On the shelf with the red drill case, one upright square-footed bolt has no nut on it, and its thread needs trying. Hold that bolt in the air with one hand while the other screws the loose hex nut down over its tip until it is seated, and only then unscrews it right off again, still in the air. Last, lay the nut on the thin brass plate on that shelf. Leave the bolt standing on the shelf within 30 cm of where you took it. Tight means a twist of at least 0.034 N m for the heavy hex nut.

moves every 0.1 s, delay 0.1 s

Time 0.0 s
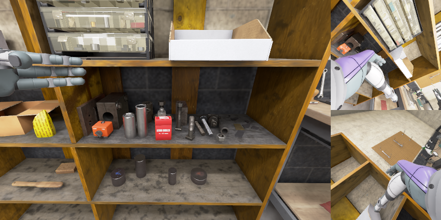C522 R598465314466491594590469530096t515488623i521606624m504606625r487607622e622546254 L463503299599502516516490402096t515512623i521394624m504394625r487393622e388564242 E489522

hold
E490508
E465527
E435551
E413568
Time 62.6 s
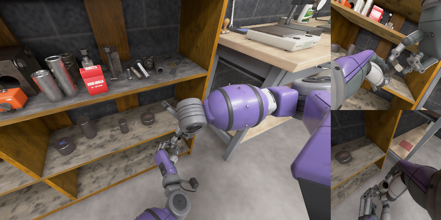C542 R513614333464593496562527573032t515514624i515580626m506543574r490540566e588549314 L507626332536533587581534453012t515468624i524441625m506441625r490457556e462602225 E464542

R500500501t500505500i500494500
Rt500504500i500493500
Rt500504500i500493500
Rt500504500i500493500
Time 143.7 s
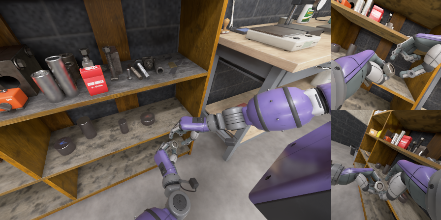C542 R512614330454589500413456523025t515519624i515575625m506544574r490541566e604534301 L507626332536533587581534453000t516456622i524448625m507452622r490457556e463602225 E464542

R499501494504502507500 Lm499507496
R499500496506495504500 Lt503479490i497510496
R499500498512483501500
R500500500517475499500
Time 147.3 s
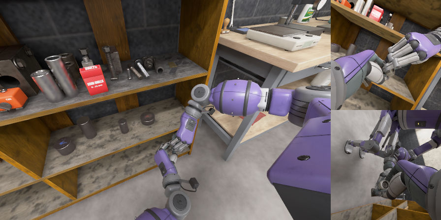C542 R509618328447584505492501400015t515525624i515567625m507544572r490541564e589553311 L507626332536533587581534453000t516455622i524448625m504453622r490457556e463602225 E464542

Rm500500497
Rm500500497r500500497 Lm501508494
Lt502480490
Rm500500497r500501497 Lt501490496i498505498m501504498
R501499500 Lt499500500i499500500m499500501
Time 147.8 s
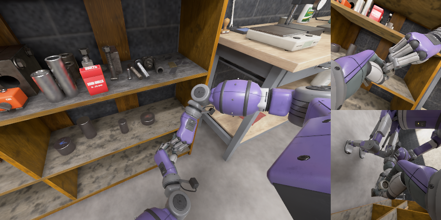C542 R509618328447584505492501400015t515525624i515567625m507544568r490541560e589553311 L507626332536533587581534453000t516455622i524448625m505453621r490457556e463602225 E464542

R502498500499500499500m500500497r500501498 Lt500501500i500499500m499499501
R502497501499499498500 Lt499501500i500499500m499498500
R502495502498499497500m500501497r500501498 Lt500501500i501498500m499497500
R503494502498499496500 Lt499502500i500496500m499496500
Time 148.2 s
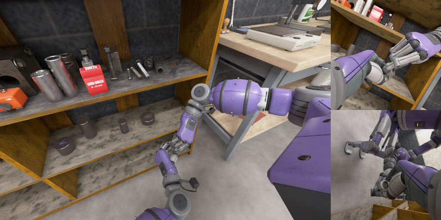C542 R509618328448585504492500400015t515525624i515567625m507544565r490542557e589553311 L508626332536533587581534453000t516458622i524447625m504452623r490457556e463602225 E464542

R503494502498499495500 Lt499512501i500488500m500487502r500502504
R503495502497499495500 Lt499517501i500487500m501485502r500503506
R502495503497498495500 Lt499518501i500490500m501487502r500503507
R502496503498498496500 Lt499514500m502493501r500501506
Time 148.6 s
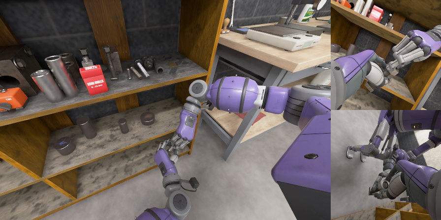C542 R510616329454589501494498400016t516525624i515567625m507545563r490543556e587554313 L507626332536533587581535453016t515469624i524437625m504440624r490459559e463602225 E464542

R502496504498499497500 Lt500502500
R503498505498500497500 Lt500495500m502498500
R503497505 Lr500500501
R503499505499499498500
